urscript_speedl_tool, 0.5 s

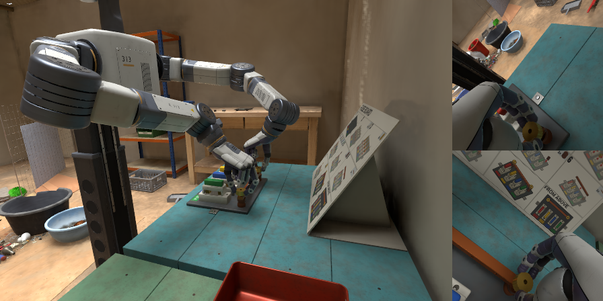R 28 277 636, 0 100 1, 96 0 -29, 19, tips 13 29 124, 24 63 125, 5 64 125, -10 42 56, -22 42 51. L 102 277 822, 0 100 -1, 74 -1 -67, 20, tips 16 -29 124, 24 -63 126, 6 -64 126, -10 -43 56, -22 -42 51. Base. Camera 1138, -1 25 97, 100 5 0

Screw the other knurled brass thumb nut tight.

speedl(in_tool([-0.001, -0.001, 0.000, 0.00, 0.00, 1.01]), a=5) # right
rq_move(243) # right
set_thumb([0.004, 0.001, 0.002]) # right
set_index([0.000, 0.000, 0.000]) # right
set_middle([0.000, 0.000, 0.000]) # right
set_ring([0.000, 0.000, 0.000]) # right
set_little([0.000, 0.000, 0.000]) # right
speedl(in_tool([-0.001, 0.002, 0.000, -0.01, 0.01, 0.30]), a=5) # left
rq_move(242) # left
set_thumb([0.000, 0.000, 0.000]) # left
set_index([0.000, 0.000, 0.000]) # left
set_middle([0.000, 0.000, 0.000]) # left
set_ring([0.000, 0.000, 0.000]) # left
set_little([0.000, 0.000, 0.000]) # left
set_base([0.000, 0.000, 0.000])
